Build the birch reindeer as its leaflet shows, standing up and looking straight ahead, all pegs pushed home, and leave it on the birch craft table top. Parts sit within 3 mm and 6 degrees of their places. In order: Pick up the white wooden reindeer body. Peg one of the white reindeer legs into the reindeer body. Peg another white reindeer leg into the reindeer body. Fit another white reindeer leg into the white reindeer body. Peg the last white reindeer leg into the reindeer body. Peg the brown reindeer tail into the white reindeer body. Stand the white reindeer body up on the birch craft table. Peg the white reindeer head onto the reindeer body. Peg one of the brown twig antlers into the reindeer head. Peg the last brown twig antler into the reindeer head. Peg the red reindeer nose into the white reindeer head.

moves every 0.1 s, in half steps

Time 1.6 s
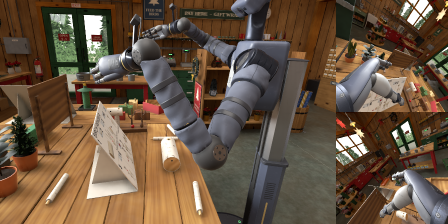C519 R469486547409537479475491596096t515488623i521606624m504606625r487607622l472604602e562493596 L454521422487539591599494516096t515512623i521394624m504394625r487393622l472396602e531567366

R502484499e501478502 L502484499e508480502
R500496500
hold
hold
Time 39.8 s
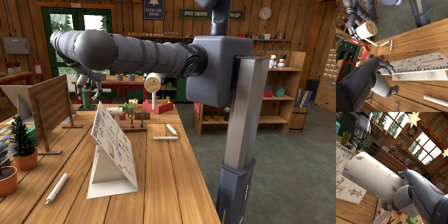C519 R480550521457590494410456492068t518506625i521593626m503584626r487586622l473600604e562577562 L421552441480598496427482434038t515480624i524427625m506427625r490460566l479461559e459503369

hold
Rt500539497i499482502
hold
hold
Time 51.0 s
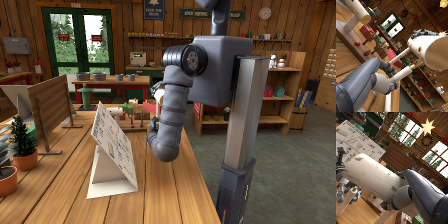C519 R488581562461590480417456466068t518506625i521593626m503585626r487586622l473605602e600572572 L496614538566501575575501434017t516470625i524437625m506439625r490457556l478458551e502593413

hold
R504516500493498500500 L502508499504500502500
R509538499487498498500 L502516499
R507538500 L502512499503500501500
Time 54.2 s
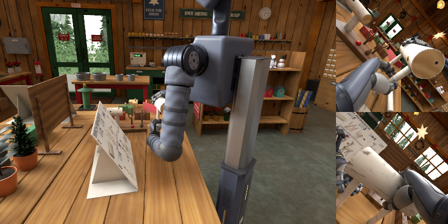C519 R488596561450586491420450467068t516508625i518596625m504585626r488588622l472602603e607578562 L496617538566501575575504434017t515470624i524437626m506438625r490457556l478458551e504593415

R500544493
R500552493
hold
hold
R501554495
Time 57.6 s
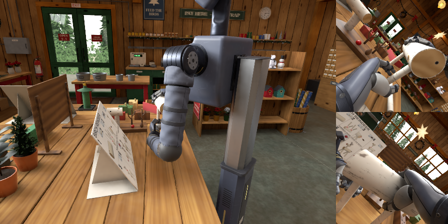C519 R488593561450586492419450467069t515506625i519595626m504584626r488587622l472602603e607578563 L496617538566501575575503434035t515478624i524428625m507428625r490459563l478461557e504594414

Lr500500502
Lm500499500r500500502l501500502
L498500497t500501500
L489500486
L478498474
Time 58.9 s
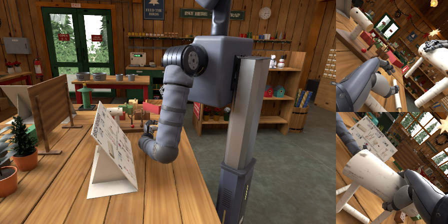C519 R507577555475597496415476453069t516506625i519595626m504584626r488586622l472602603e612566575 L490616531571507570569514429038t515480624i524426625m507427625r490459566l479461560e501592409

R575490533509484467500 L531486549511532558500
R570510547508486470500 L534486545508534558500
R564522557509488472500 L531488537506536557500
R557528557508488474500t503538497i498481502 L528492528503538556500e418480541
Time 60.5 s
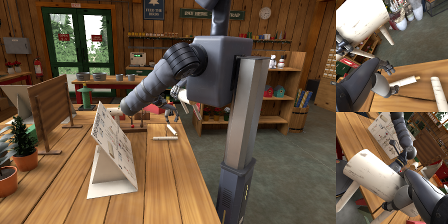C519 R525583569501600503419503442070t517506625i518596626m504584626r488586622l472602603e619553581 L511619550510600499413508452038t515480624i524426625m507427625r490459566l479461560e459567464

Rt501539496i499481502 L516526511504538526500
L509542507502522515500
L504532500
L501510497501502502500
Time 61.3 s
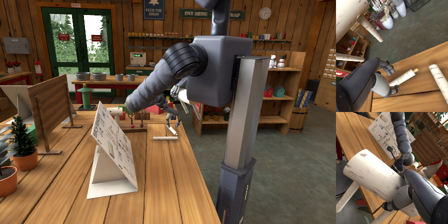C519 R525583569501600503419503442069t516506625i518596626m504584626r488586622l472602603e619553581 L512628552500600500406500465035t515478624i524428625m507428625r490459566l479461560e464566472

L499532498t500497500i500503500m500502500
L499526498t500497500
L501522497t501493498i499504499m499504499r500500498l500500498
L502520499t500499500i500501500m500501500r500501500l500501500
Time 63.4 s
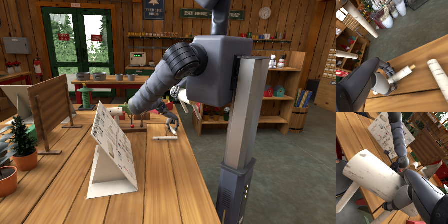C519 R525583569501600503419503442069t515506625i518596626m504584626r488587622l472602603e619553581 L511635552500600500406500465017t515470624i524438625m507438625r490460561l479460555e467568472

L502476499
L500454500499498498500i499504499r500499497l500500498
L503448505496488489500
L507456512492476479500
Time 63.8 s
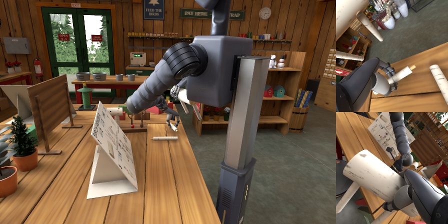C519 R525583569501600503419503442069t515506625i518596626m504584626r488587622l472602603e619553581 L512627552504600499408503461017t515470624i524438625m507438625r490459558l479460553e465567472

Rt502538497i499482502m502487498 L509464520487464470500t501492498r500499499l500499499
L510470524484458465500e505510492
L510474524485456462500e505514488
L504476523484454461500r499499499l500499499
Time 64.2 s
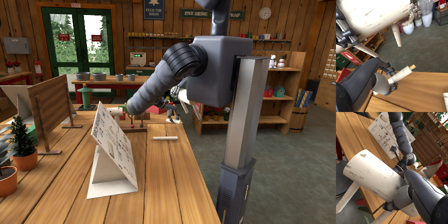C519 R525583569501600503419503442070t515506625i518596626m505584626r488587622l472602603e619553581 L515620557530595494427519435017t515470624i524438625m507438625r490458557l478459552e466569470

L498476520481454460500
L493476520481456460500
Rt503539496 L486478520481458460500
L481480518482460457500
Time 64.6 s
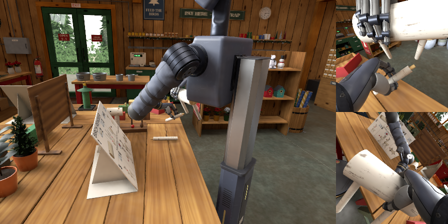C519 R525583569501600503419503442070t515506625i518596626m505584626r488587622l472602603e619553581 L514614562559580496460525412017t515470624i524438625m507438625r490458556l478458551e468573466

L477484516482460457500
L473488513480460458500
L467490510479462457500
L462494506481462456500e508516474
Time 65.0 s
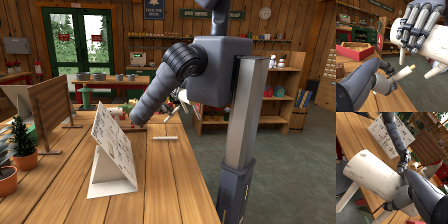C519 R525583569501600503419503442069t515506625i518596625m505584626r488587622l472602603e619553581 L509610566582556507497518402017t515470624i524438625m507438625r490458556l478458551e470578461

L461496504481464456500e507516473
L464498505482466457500e511516475
L474504506485470462500
L491508508487476470500
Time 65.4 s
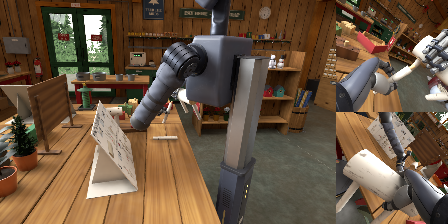C519 R525583569501600503419503442069t515506625i518596625m505584626r488587622l472602603e619553581 L502609568592530525525501403017t515470624i524438625m507438625r490458556l478458551e473581455

L513512511492486482500
L530514512497492490500
L543518514
Rt504538496m500487497 L545520513
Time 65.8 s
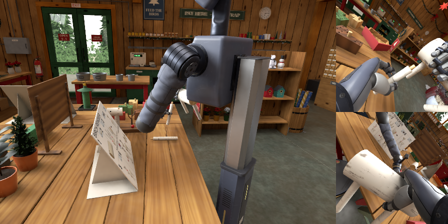C519 R525583569501600503419503442069t515506625i518596625m505584626r488587622l472602603e619553581 L506612571593522531533495406017t515470624i524438625m507438625r490458556l478458551e479584457

L530510508500500500500
L510502501
hold
hold
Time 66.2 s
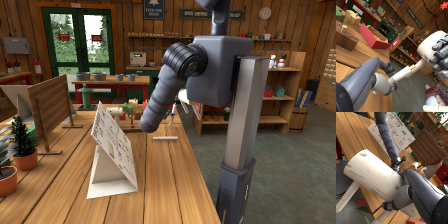C519 R525583569501600503419503442069t517507625i518596625m504584626r488586622l472602603e619553581 L511614573593522531533494406017t515470624i524438625m507438625r490458556l478458551e481585458

hold
hold
R500518496498498497500t501538496m501487497 L502504499
R498538492495496496500 L499510498498500501500
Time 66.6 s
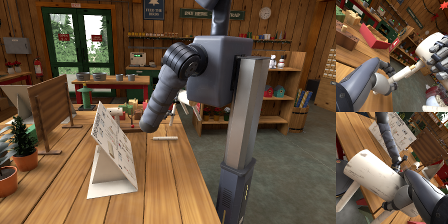C519 R525586568502600503420503441069t516507625i518596625m504584626r488586622l472602603e619553581 L511615572593522531533494406017t515470624i524438625m507438625r490458556l478458551e481585458

R496538493495498496500 L499512498
R495524496 L499510498499500503500
R498510497 L502506499
hold
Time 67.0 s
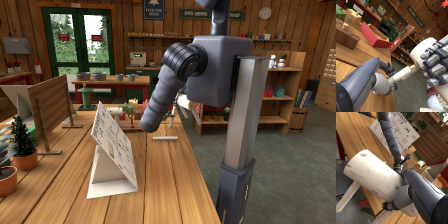C519 R525592568503600501420503440069t516507625i518596625m504584626r488586622l472602603e618556579 L511617573592524530533494406017t515470624i524438625m507438625r490458556l478458551e482585458

R501494497
L499500498
L499500498
hold
hold
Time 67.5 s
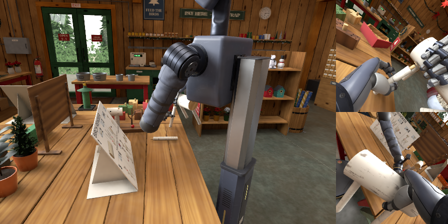C519 R525592568503600501420503440069t516507625i518596625m504584626r488586622l472602603e618556579 L511617572592524530533494406017t515470624i524438625m507438625r490458556l478458551e482585458

hold
R499496498 L499498498502500499500
R498500497
R498504497
R498508497
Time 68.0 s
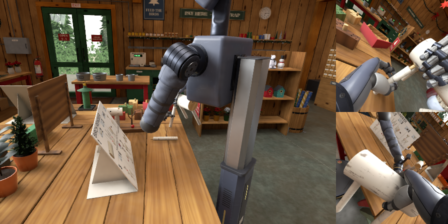C519 R524593567503600501420503440069t516507625i518596625m504584626r488586622l472602603e618557579 L511617572592523531533494406017t515470624i524438625m507438625r490458556l478458551e482585458

R498508497
Rt500538496r500495500
hold
hold
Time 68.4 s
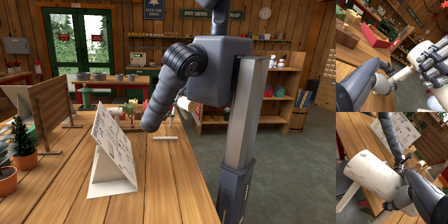C519 R524594567503600501420503440069t515507625i518596625m504584626r488587622l472602603e617558578 L511617572592523531533494406017t515470624i524438625m507438625r490458556l478458551e482585459

R499502498 L502500499
R498508497497500499500 L502502499
R497512495496500498500 L501502497501500497500
R497514495495500496500
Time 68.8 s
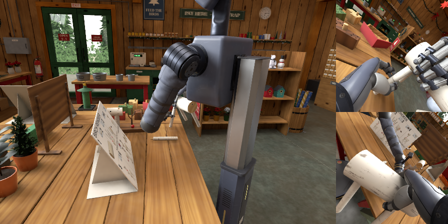C519 R524597567504600500420503440069t515507625i518596625m504584626r488586622l472602603e617559578 L511617572593522531533494406017t515470624i524438625m507438625r490458556l478458551e483585459

R496516498494498494500 L502500499500500500500
R497522499491498493500t502538496i500482502r500498500
R497522502r500501500 Lm499505498r500499500
Rt501538496i502478502m500487497r500501500
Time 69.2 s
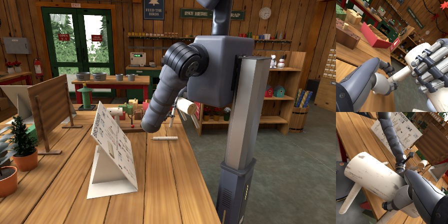C519 R524597566505600497420503440068t517506625i518596625m504583626r488585622l473603603e615560578 L511617572592522531533495406017t515470624i524437625m507437626r490458556l478458551e483585459

Rr500499500
R495520503r500497500
R497518502
R499506503498500497500r500501500
R502494503499500498500
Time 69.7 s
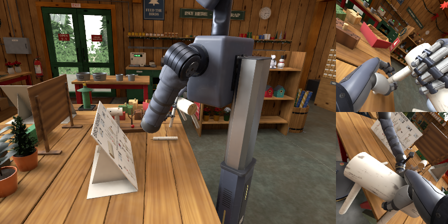C519 R524597566506600498420503440068t517506625i520595626m504583625r488584622l473603603e616560578 L511617572592522531533495406017t515470624i524438625m506437625r490457556l478458551e483585459

R502486503
R503480501498500501500r500496499
R502482499
Rt502537497r500497500
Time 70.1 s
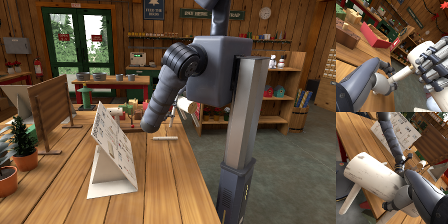C519 R524595567505600497420502440068t516506625i520595626m504583626r487585621l473603603e617558579 L511617573593522531533494406017t515470624i524438625m506438625r490457556l478458551e483585459

Rr500501500
hold
Rt503538496r500498500
Rr500496500
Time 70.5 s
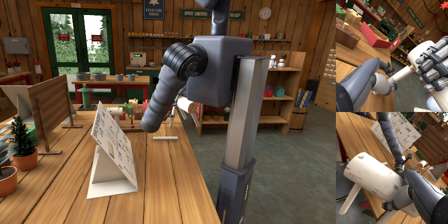C519 R524595567505600497420502440068t516506625i520595626m504583626r487586622l473603603e617558578 L511617573593522531533494406017t515470624i524438625m506438625r490457556l478458551e483585459

R499500498495500496500 L499500498498500501500
R498510501489500490500r500499500 L499504498498500504500
R497520502487500487500 L500506500498500504500
R496526500488498488500
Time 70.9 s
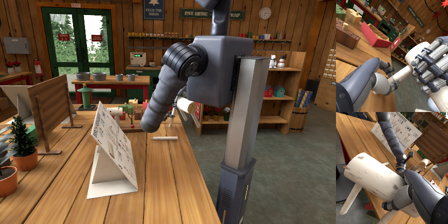C519 R524597567510599492420503440068t518506625i520595626m503583626r487585622l473604602e613560579 L511617573592524530533494406017t516470624i524438625m506438625r490457556l478458551e482585459

R499528498489498490500r500501500 L499504498
Rt498538496r500502500
R498526504
Rr500498500
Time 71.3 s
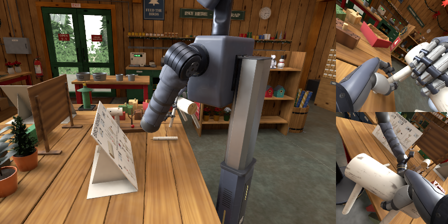C519 R524597566511599489421502439067t521506625i520595626m503582625r487586622l473604602e612561579 L511617572592524530533494406017t516470624i524438625m506437625r490457556l478458551e482585459

Ri500480502r500495500
R499516503r500497500
R501502502498500497500r500503500
R501492502499500498500
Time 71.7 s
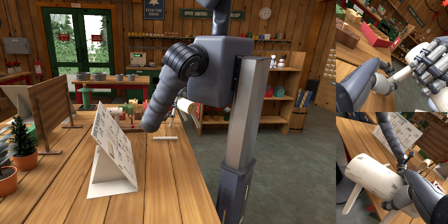C519 R524597566511599490421503439068t520506625i520595626m503582625r487584622l473604602e613560579 L511617572592524530533494406017t517470624i524438625m506438625r490457556l478458551e482585459

R504484502499500498500 Lt498493498
R503480501t500537497i500479502m501487497r500496500
Rr500494500
Rt501537497r500497500
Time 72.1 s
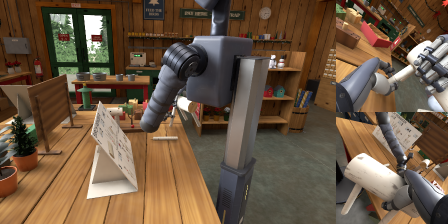C519 R524596567512599489421503438068t518506625i520595626m504583626r487584622l472604602e613559579 L511618573592524530533493406017t516471624i524439625m506438625r490457556l478458551e482585459

Rt502538496r500503500
hold
Lt499496499i500501499m500502499
Rr500495500 Lt500499500i500500501m500501500
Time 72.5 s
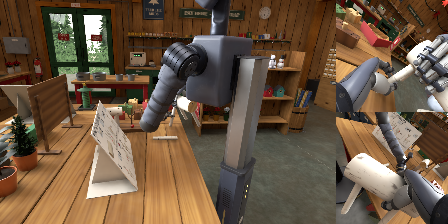C519 R524595567512599489421503439068t519506625i520595626m504583626r487586622l472604602e613559579 L511618573592524530533493406018t516471624i524439625m506438625r490457556l478458551e482585459

Lt500501500i500498500m500498500
Rt502537497r500497500 Lt500503500i500497500m500497500
Rr500503500
hold
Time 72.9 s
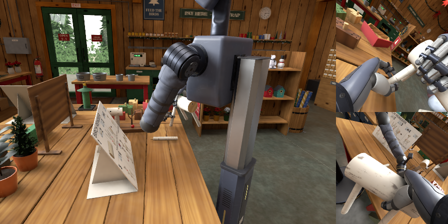C519 R524595566512599489421503439068t520506625i520595626m504583626r487584622l472604602e613559579 L511618572592524530533493406023t516474624i524436625m506436625r490457556l478458551e482585459

Lt499501500i500496500m500496500r500502503l500501503
Rm500487497r500496499l499499501 Lt499501500m500496500r500503504
Rr500494499 Li500497500r500502507l501502506
Rr500498500
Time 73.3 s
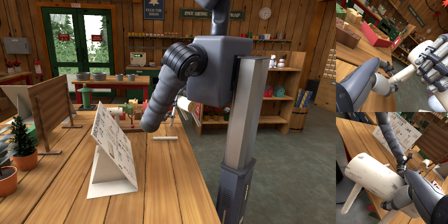C519 R524595566512599489421503439069t521506626i519595626m503583626r487584621l472605602e613559579 L511618572592524530533493406028t516475624i524432625m506432625r490460561l478460554e482585459

Rr500504500l501497502 Lt500503500i500497500m500497500r500500504l500500503
Lr500500502l500500502
Rr500502500 Lr500500502
Rr500495500
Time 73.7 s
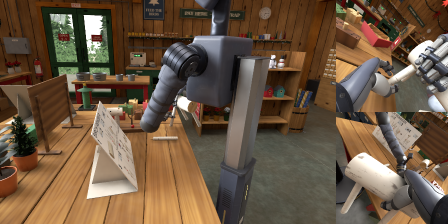C519 R524595566512599489421503439069t521506626i519595626m503583626r487587621l472605602e613559579 L511618573592524530533493406033t515477624i524429625m506429625r490460565l478461558e482585459

Lt500502500i500498500m500498500r500500501l501500501
Rr500497500
Rr500503500 Li500498500
hold
L488496495
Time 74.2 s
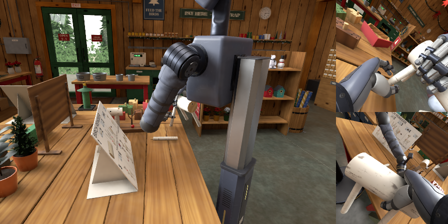C519 R524595566512599489421503439069t521506626i519595626m503583626r487586622l472605602e613559579 L511618573592524530533493406037t515479624i524427625m506427625r490460566l479461559e482585459

Rt499538496i501479502r500497500 L467490487
Rr500495500 L450486483501500502500
Rr500497500 L448484479502504503500
Rr500503500 L459488478509512511500e470486497
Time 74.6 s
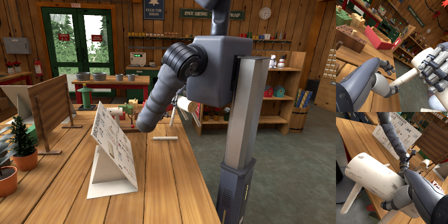C519 R524595566512599489421503439068t521506625i520595626m503582626r487584622l472605602e613559579 L502615569592525530532494405037t515479624i524427625m506427625r490460566l479461559e477583456

L475492477518524522500e475484508
L489496477523534531500e479482519
Rr500496500 L497496476529542537500
Rr500494500l501497502 L501496474532544539500
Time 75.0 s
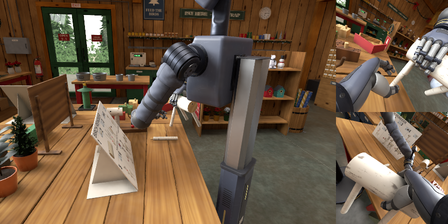C519 R524595566512599489421503439068t521506625i520595626m503583626r487586622l472605602e613559579 L498615564590542513507515401037t515479624i524427625m506427625r490460566l479461559e472580459

Rr500497500 L502496471532544542500
Rr500503500 L503498470531546540500
L503498470532546539500
L503498470531546537500
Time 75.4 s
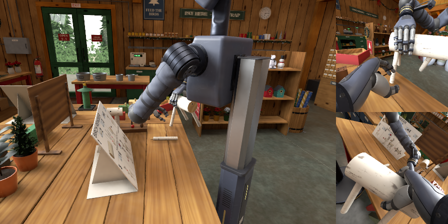C519 R524595566512599490421503439068t521506625i520595626m503582626r487585622l472605602e613559579 L498615558577564499472532410037t515479624i524427625m506427625r490460566l479461559e469575463

Rt498538496r500497500 L503498470530548536500
Rr500495500 L505498469530550536500e480476514
Rr500497500 L504498467531550533500e478478510
Rr500503500 L503500466530552531500
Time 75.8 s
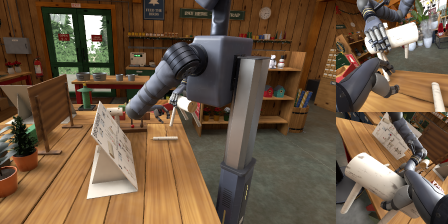C519 R524595567512599489421503439068t521506625i520595626m503582626r487583622l472605602e613559579 L498616550551586492428537441037t515479624i524427625m506427625r490460566l479461559e464571465

L506500466529552529500
L506498466528554528500
Rr500497500l501497502 L505500465528556528500
Rr500494500 L503500466527556526500
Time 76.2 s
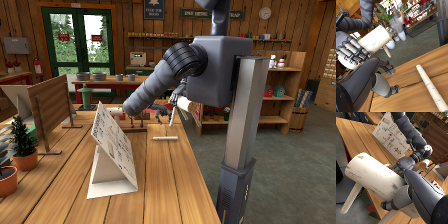C519 R524595566512599489421503439068t521506625i520595626m503582626r487586622l472605602e613559579 L498617543527596497405526484037t515479624i524427625m506427625r490460566l479461559e462568466

Rr500496500 L502502464524556525500
Rr500503500 L504502463523558524500
L502502464521560520500e485482506
L502502464517560518500
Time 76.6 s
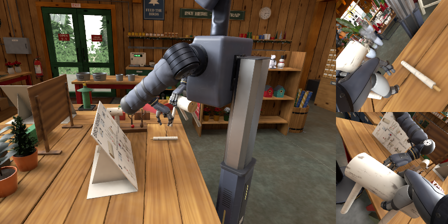C519 R524595566512599489421503439068t520506625i520595626m503583626r487586622l473604602e613559579 L498617535510599507405508530037t515479624i524427625m506427625r490460566l479461559e459565467

Rr500497500 L502502464516562519500
Rr500494500 L501502462513564518500
Rr500496500 L501502462509564516500
Rr500503500 L501504462506564515500
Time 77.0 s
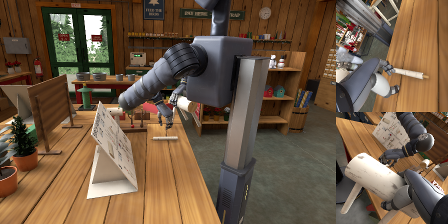C519 R524595566512599489421503439068t520506625i520595626m503582626r487583622l473604602e613559579 L498618528502599514431491572037t515479624i524427625m506427625r490460566l479461559e457561468

L500504465506564515500
L500502465506564515500
Rr500496500 L501502462506566515500e491476512
Rm501487496r500494500 L499514470503554512500e490468518
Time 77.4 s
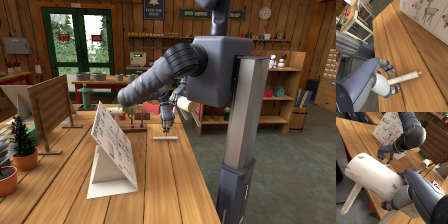C519 R524595567512599489421503439068t520506625i520595626m503583626r488586622l473604602e613559579 L498619520499598520476481595037t515479624i524427625m506427625r490460566l479461559e455558470

Rr500497500 L499536487502534508500e499480519
Rr500503500 L501538497502518503500
L500520500
hold
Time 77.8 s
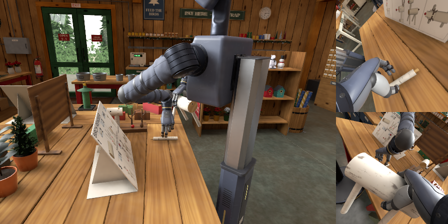C519 R524595567512599489421503439068t520506625i520595626m504583626r488586622l473604602e613559579 L498625519499598521493479598037t515479624i524427625m506427625r490460566l479461559e455556473

R501494497r500497500
Rr500495499
L498508501t500498500i500501500m500501500
Rr500503500 L496522505498498501500t500494499i499503499m500503499r500500499l500500499
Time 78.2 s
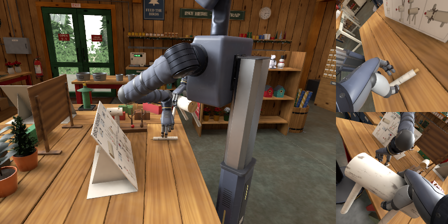C519 R524595566512599490421503439068t520506625i520595626m504583626r488583621l473604602e613559579 L498626519499598521493479597037t515479624i524427625m506427625r490460566l479461559e455556473

L497530506t500499500i500501500m500501500r500500501l500500501
L499528505t500496500i500502500m500502500r500500499l500500499
Rr500497500 L499524503t500501501r500500501l500500501
Ri501479502r500494500 L501522502t500498500i500501500r500500499
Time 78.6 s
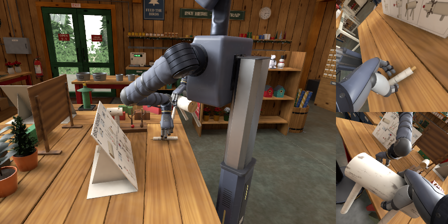C519 R524595566512599489421503439068t520506625i520595626m504583626r488586622l473604602e613559579 L497632520498598520492480598031t515475624i524429625m506430625r490460566l479461559e458558474

Rr500496500 L501516502t500494499i500503500m500504499r500500498l500500499
Rr500503500 Lt500501500i500501500m500501500r500500501l501500500
Lm500499500r500500501
Lt500499501i500503501m500503501l500500501
